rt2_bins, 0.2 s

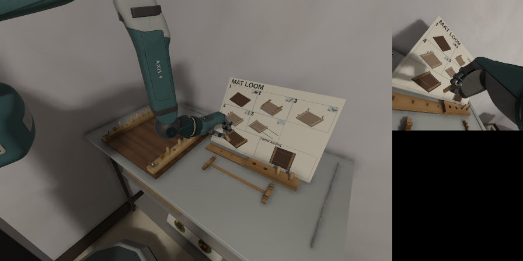R 624 -159 142, 54 -17 -83, 79 -24 56, 2, tips 15 38 124, 24 55 125, 7 55 125. Base. Camera 194 -486 526, 55 61 -57, 73 -69 -4

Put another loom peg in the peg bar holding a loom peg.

0 115 163 134 127 120 142 255 128 128 128 128 128 128 128 128 128 128 128 128
